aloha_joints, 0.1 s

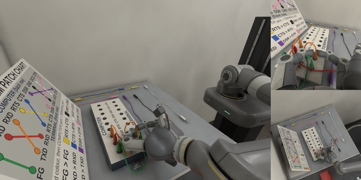R joints -80 89 -92 84 1 77 145, 663 149 885, 38 -86 -34, -91 -41 3, 8, tips 0 -17 158, 30 124 157, 0 14 160, -30 124 157. Torso joints 571. Base. Camera 766 479 1213, -26 -85 -46, -96 29 1
[-1.401, 1.550, -1.603, 1.469, 0.011, 1.339, 2.524, 0.05, 0.000, -0.017, 0.158, 0.030, 0.124, 0.157, 0.000, 0.014, 0.160, -0.030, 0.124, 0.157, 0.571, 0.000, 0.000, 0.000]

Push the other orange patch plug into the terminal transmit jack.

[-1.401, 1.552, -1.602, 1.471, 0.012, 1.338, 2.526, 0.00, 0.000, -0.005, 0.150, 0.030, 0.121, 0.160, 0.000, -0.005, 0.148, -0.030, 0.121, 0.160, 0.571, 0.000, 0.000, 0.000]
